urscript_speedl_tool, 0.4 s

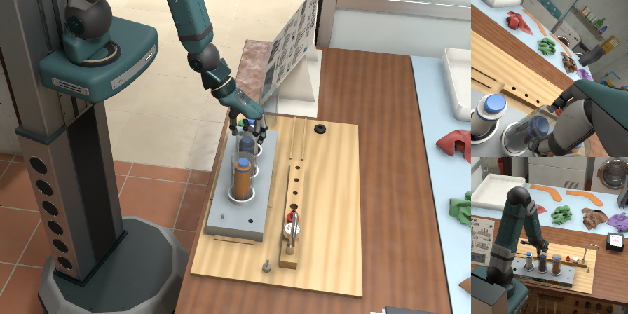R 55 916 1121, 0 100 0, 91 0 -41, 36, tips 17 13 125, 13 83 126, 6 44 70. Base. Camera 1096, 2 66 75, 100 -3 0

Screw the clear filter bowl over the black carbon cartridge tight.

speedl(in_tool([0.000, 0.000, 0.000, 0.00, 0.00, 0.00]), a=5)
rq_move(169)
set_thumb([-0.060, 0.015, 0.000])
set_index([0.060, -0.014, 0.000])
set_middle([0.000, 0.000, 0.000])
set_base([0.000, 0.000, 0.000])
